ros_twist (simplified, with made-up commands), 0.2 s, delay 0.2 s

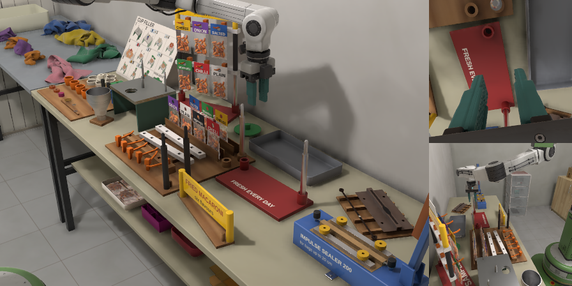R 811 -97 256, 0 0 -100, 98 19 0, 34. Base. Camera 41 -1386 882, 39 80 -46, 90 -44 -2

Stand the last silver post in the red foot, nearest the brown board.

twist: {linear: {x: -0.011, y: 0.126, z: -0.037}, angular: {x: 0.00, y: 0.00, z: 0.00}}
gripper: {position: 0.034}
cmd_vel: {linear: {x: 0.000, y: 0.000}, angular: {z: 0.00}}
